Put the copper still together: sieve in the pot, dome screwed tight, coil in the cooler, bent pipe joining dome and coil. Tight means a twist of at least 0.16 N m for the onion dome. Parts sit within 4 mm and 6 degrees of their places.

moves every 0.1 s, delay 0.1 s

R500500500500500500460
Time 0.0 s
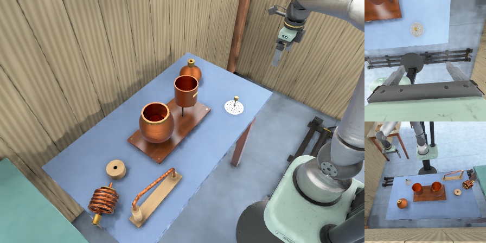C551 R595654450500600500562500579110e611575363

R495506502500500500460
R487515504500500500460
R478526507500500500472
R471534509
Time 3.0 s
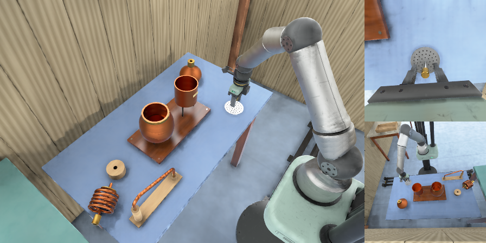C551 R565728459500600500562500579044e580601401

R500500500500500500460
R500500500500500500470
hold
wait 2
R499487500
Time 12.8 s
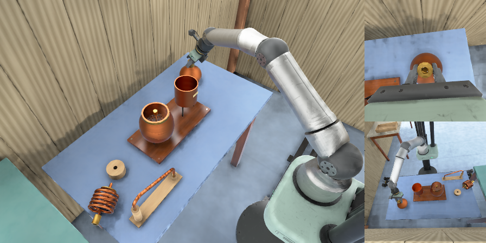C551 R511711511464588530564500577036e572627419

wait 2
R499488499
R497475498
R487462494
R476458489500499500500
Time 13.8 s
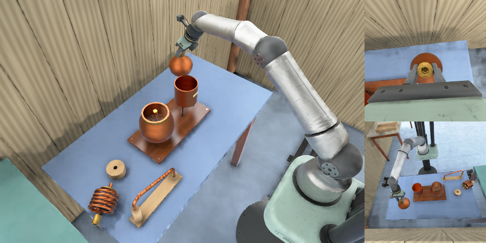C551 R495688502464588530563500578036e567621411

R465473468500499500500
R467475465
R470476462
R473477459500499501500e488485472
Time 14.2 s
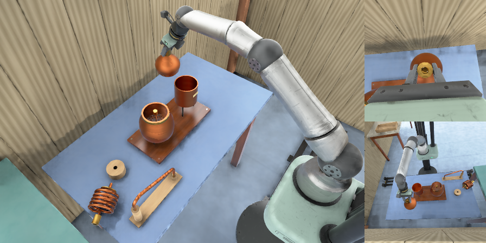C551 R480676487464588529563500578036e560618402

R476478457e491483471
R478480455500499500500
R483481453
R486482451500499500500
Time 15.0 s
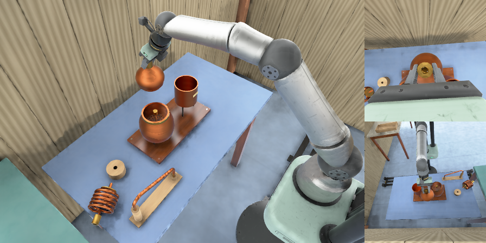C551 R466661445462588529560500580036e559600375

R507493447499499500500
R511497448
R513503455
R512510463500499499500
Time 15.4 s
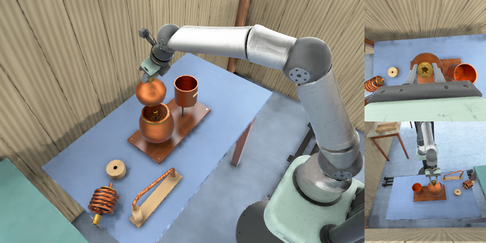C551 R470659423462588528560500580036e567590361

R509514478
R504514491
R501509498
hold
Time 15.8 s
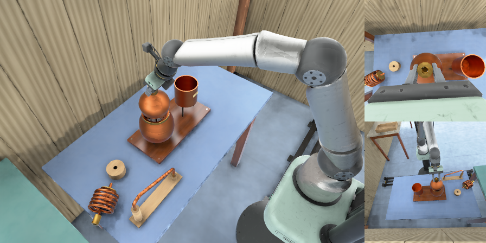C551 R473665414463588528559500581036e571587356

hold
hold
hold
R500503501500500501500
R500508501
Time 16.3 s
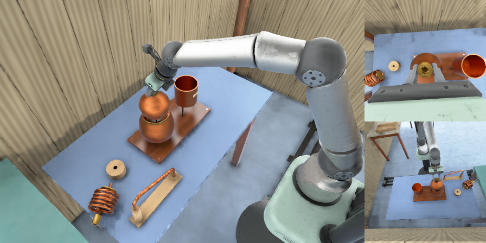C551 R472665414462588528559500581036e571587356

R500509500
R500508500
hold
hold
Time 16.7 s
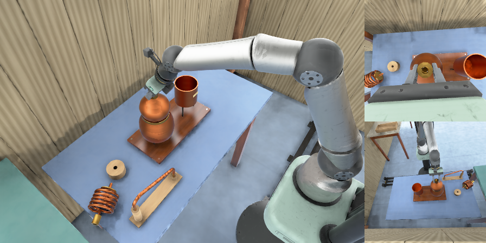C551 R472669414462588528559500581036e570587357

R500501500500500500519
hold
hold
hold
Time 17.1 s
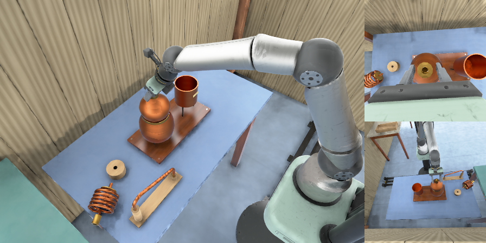C551 R472669414462588528559500581055e570587357

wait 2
R505490497
R509481494
R510478492500495499500
R507483493499488498500
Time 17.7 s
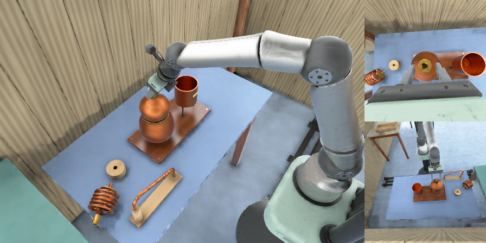C551 R475664413461588528558500581055e573585356

R505487494498480497500
R503490494498473497500
R502492494498470496500
R503493495499469496500
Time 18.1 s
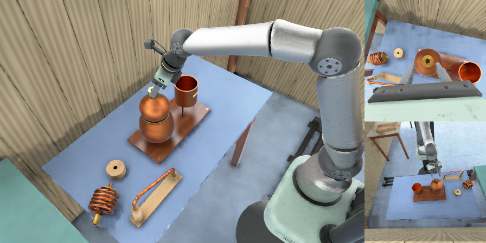C551 R477658410459590512528500596055e578583360

R503494496500468496500
R503494496500468495500
R502494496500469495500e490508513
R502494497501469496500
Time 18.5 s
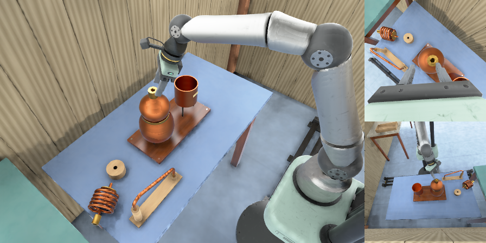C551 R478655408465593493480500598055e577585367

R502494498502469496500
R502495499502469496500
R501496499503469496500
R500496501503469497500
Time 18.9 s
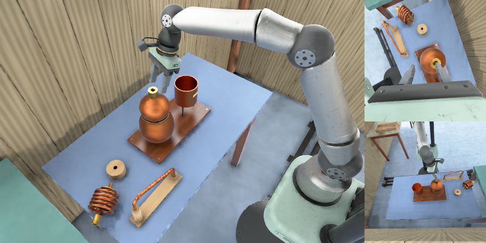C551 R479653407475595482442500581055e572589373

R499497502503469497500
R498498504504469497500
R497499503504469498500
R497501503504469499500
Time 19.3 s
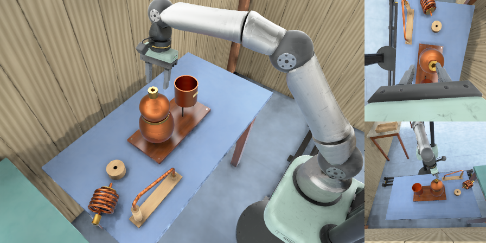C551 R479651408491597479408500540055e565596379

R497502504504469499500
R497502504505469499500
R496504505505470500500
R497504504504470501500
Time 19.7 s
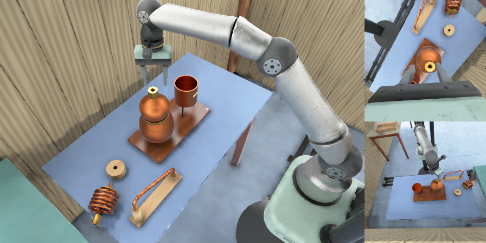C551 R477652410501599483400500499055e559603381

R497504505504469501500
R496504504504469502500
R496506504504469503500
R497506504504469503500
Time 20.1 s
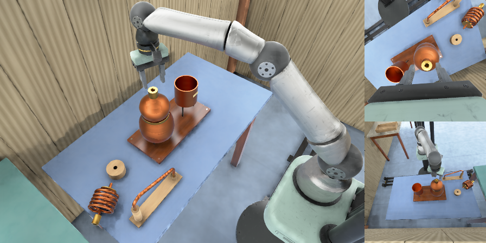C551 R476654412505600491415500448055e556606382

R497507504504469503500
R496508503503470503500
R498507502502476503500
R499507501501482503500e507497506
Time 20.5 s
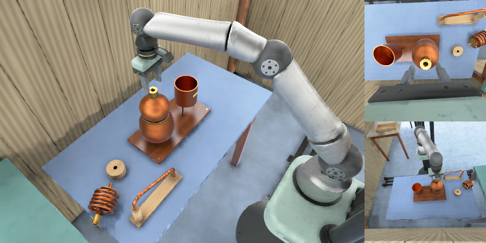C551 R474657413503600498447500415055e557605382

R499509500501486502500e509501516
R499517501501491501500e508502516
R500523501500496501500e505502510
R500522499e502502505
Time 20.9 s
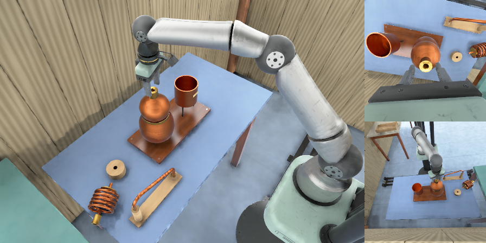C551 R474663414501600500463500407055e560605387

R500517500
hold
R500502500
hold
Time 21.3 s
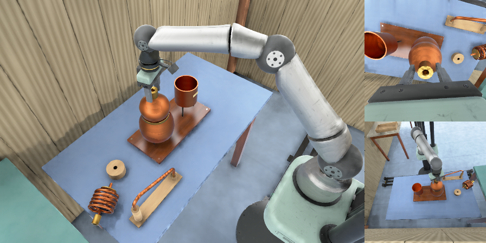C551 R474669413500600500463500407055e561606389

hold
R500500500500500500460
R500500500500500500460
R500500500500500500490
R500500500500500500490
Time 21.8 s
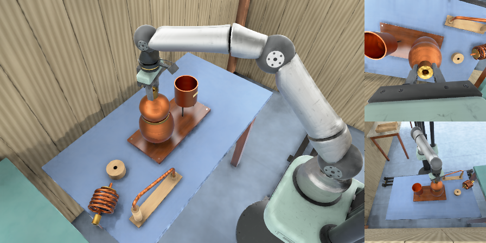C551 R474669413500600500463500407035e561606389

R500500500500500500490
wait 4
R500500500500522500500
R500500500500545500500
R500500500500552500500
R500500500500552500500
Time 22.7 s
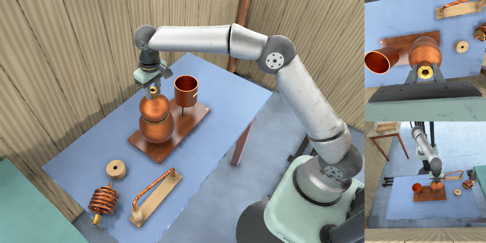C551 R474669413500600500427500432035e560605387

R500500500500552500500
R500500500500552500500
R500500500500552499500
R500500500500553499500
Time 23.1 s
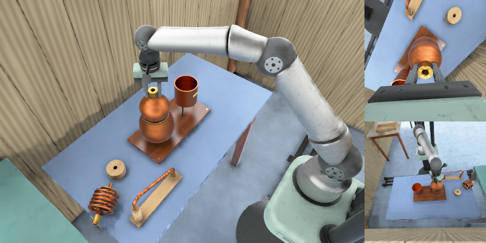C551 R474669413500600500400500505035e559604383

R500500500500553500500
R500500500500552500500
R500500500500552499500
R500500500500552499500
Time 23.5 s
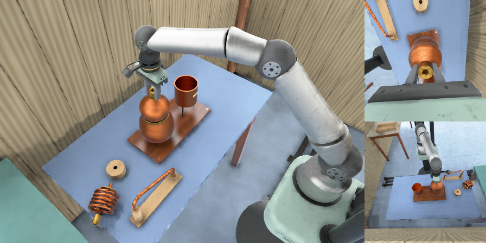C551 R474669413499600500435500576035e558603379

R500500500500552500500
R500500500500552500500
R500500500500552500500
R500500500500552500500
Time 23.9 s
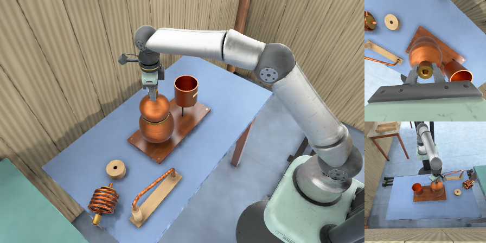C551 R474670413500600500509500600035e556603375

R500500500500553500500
R500500500500552500500
R500500500500552500500
R500500500500552500500
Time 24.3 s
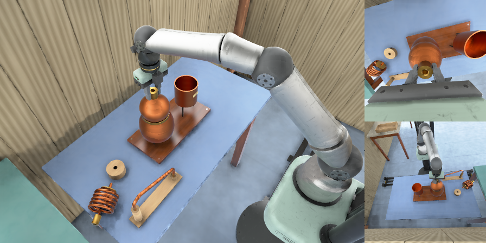C551 R474670413500600500578500562035e554603372

R500500500500552500500
R500500500500552500500
R500500500500553500500
R500500500500553500500
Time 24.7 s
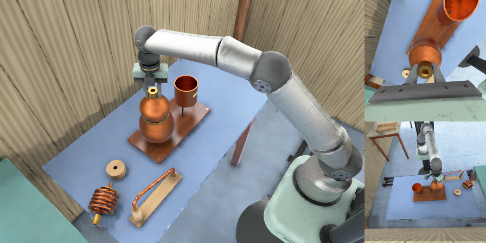C551 R474670413500600500599500487035e552604368

R500500500500552500500
R500500500500552500500
R500500500500552500500
R500500500500552499500e492505489
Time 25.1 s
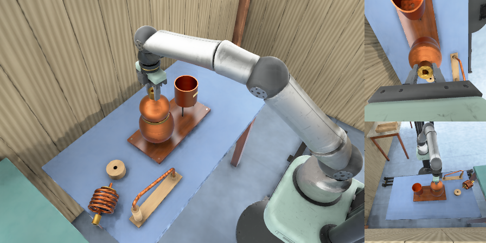C551 R474670413500600500559500419035e550605365

R500500500500552499500
R500500500500552500500
R500500500500553500500
R500500500500549500500
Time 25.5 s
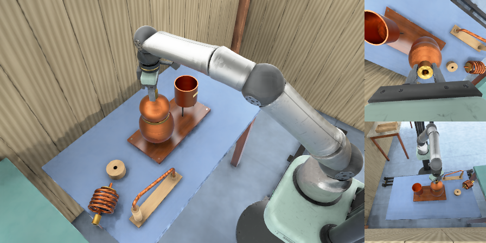C551 R474670413500600500483500402035e547607360

R500500500500530500500
R500500500500510500500
hold
hold
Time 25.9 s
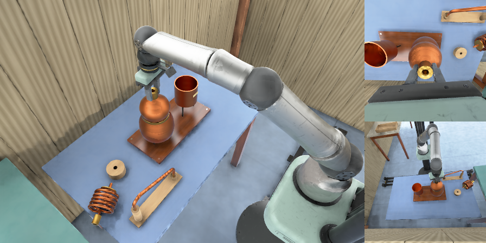C551 R474670413500600500448500415035e546608359

R500500500500500500515
hold
hold
hold
R500500500500488500500
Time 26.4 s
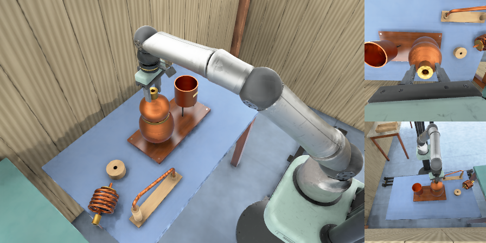C551 R474670413500600500448500415050e546608359

R500500500500467500500
R500500501500453500500
R500500500500449500500
R500500500500449500500
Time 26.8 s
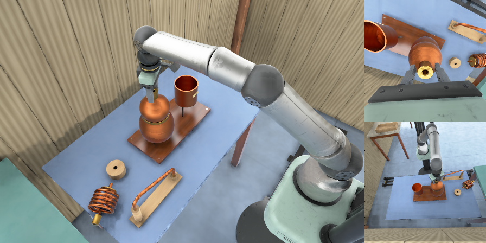C551 R474670413500600500479500402050e547607361

R500500500500449500500
R500500501500449500500
R500500500500448500500
R500500500500448500500
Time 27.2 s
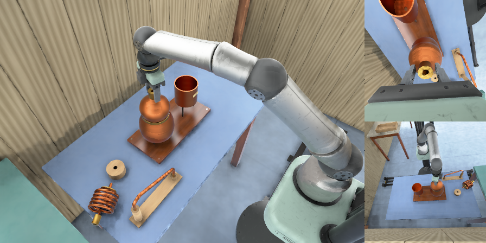C551 R474670414500600500562500421050e549605364

R500500500500449500500
R500500500500449500500
R500500500500449500500
R500500500499449500500
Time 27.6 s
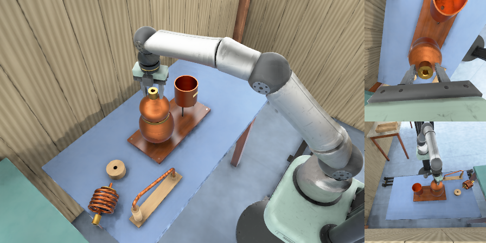C551 R474670414500600501599500489050e552604368

R500500500499448500500
R500499500500448500500
R501499499500449500500
R500500500500449500500
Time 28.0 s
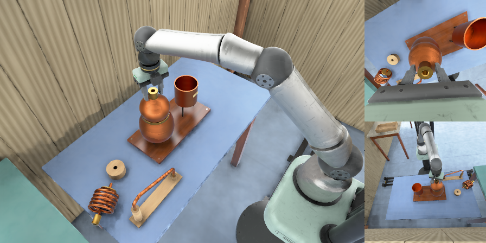C551 R474670414500600500578500563050e554603372

R500501501500449500500
R500501500500449500500
R500500500500449500500e503501505
R500500500500449500500
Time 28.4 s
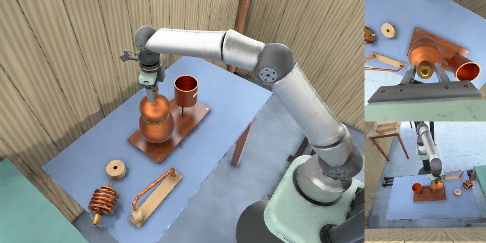C551 R474670414500600500510500599050e556603376

R500500499500448500500
R500500500500448500500
R500500500500449500500
R500500500500449500500
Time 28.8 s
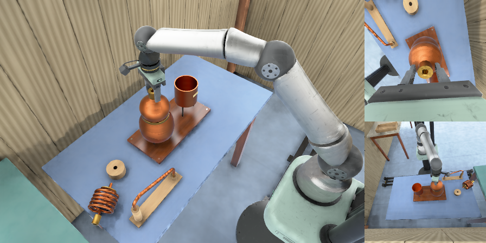C551 R474670413500600500436500577050e557603379

R500500500500449500500
R500500500500449500500
R500500500500448500500
R500500500500448500500
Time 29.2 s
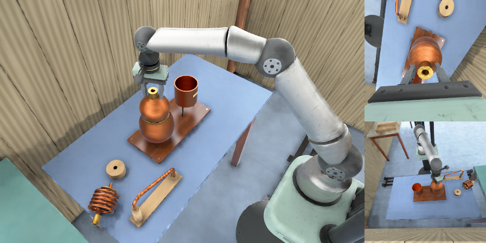C551 R474670413500600500400500510050e558604383

R500500500500449500500
R500500500500449500500
R500500500499449500500
R500500500499461500500
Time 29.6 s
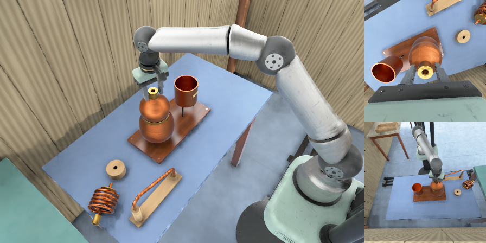C551 R474670413500600500423501436050e560605387

R500500500500481500500
hold
hold
hold
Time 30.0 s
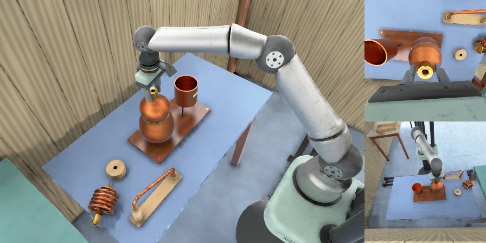C551 R474670413501600500451500413050e560606388

R500500500500501501460
R500500501500500501460
R501499501500500500461
hold
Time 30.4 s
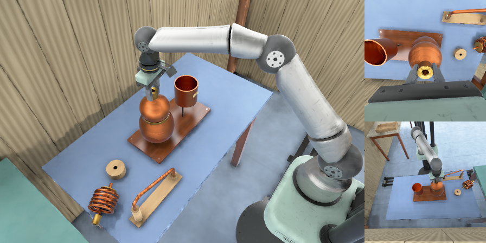C551 R474670413500600500451500413035e561605389

R500500500500513500500
R500500500500534500500
R500500500500549500500
R500500500500553500500
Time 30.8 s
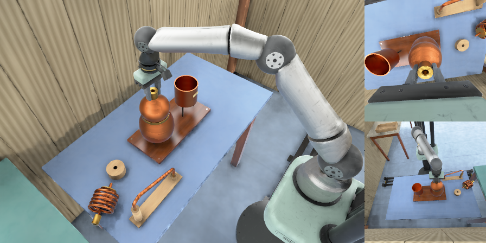C551 R474670413500600500424500435035e560605387

R500500500500554500500
R500500500500554500500
R500500500500554500500
R500500500500554500500
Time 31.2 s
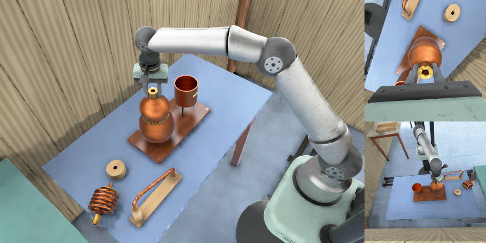C551 R474670413500600500401500512035e559604383

R500500500500553500500
R500500500500553499500
R500500500500554499500
R500500500500554500500
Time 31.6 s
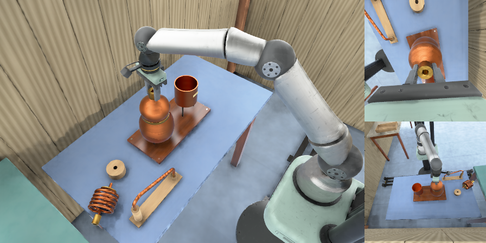C551 R474670413500600500441500581035e557603379

R500500500500554500500
R500500500500553500500
R500500500500553500500
R500500500500554500500
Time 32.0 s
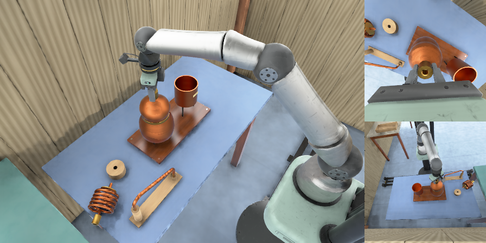C551 R474671413500600500520500598035e556603375

R500500500500554500500
R500500500500554500500
R500500500500553500500
R500500500500553500500
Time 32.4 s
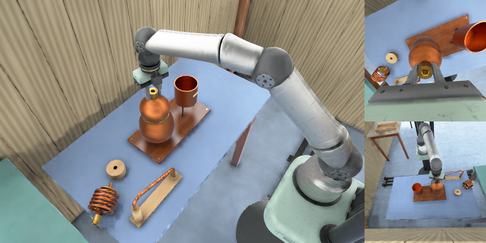C551 R474671413500600500586500551035e554603371

R500500500500554500500
R500500500500554500500e493503488
R500500500500554500500
R500500500500553500500
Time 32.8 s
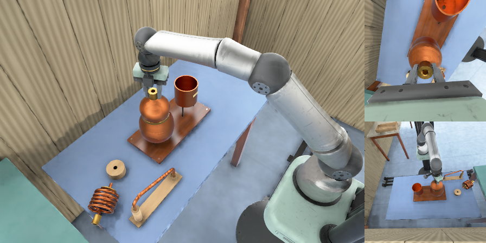C551 R474671413500600500596500472035e551604367

R500500500500553500500
R500500500500554499500
R500500500500554499500
R500500500500554500500
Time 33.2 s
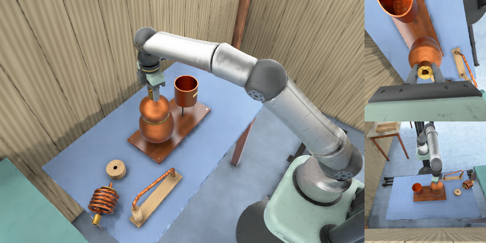C551 R474671413500600500544500410035e549605363

R500500500500551500500
R500500500500546500500
R500500500500539500500
R500500500500532500500
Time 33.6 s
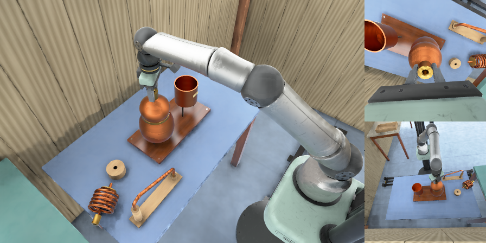C551 R474671413500600500472500404035e547607360

R500500500500522500500
R501500500500511500500
hold
hold
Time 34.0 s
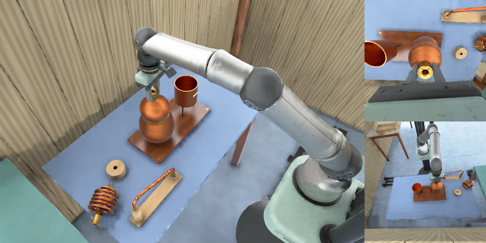C551 R474671413500600500449500414036e546608359

R500500500500501500514
hold
hold
hold
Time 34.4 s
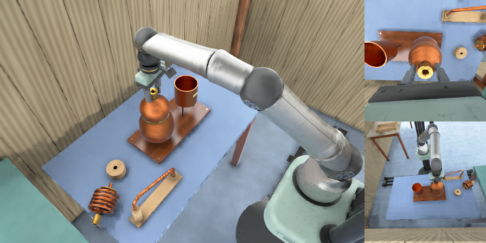C551 R474671413500600500448500415050e546608358

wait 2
R500489500500500500494
R500478500
R500472497500498499500
R498474491500496499500
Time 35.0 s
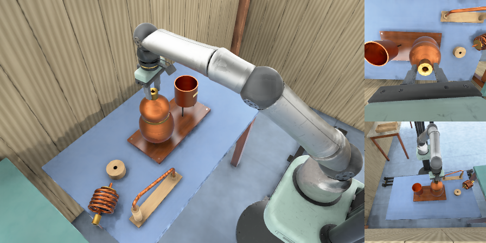C551 R474666413500600500448500415044e546607359

R492483476501492498500
R488494462501488498500
R485504454502484497500
R485509453503481497500
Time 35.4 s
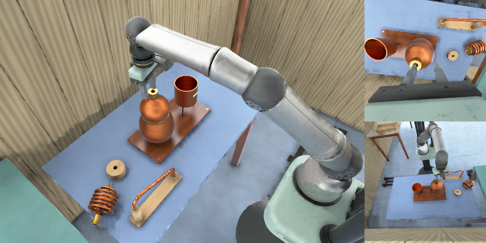C551 R471658406502600501456502410044e546606356

R484514452503479497500
R485516454503478497500
R485517455504477497500
R484519455505476497500
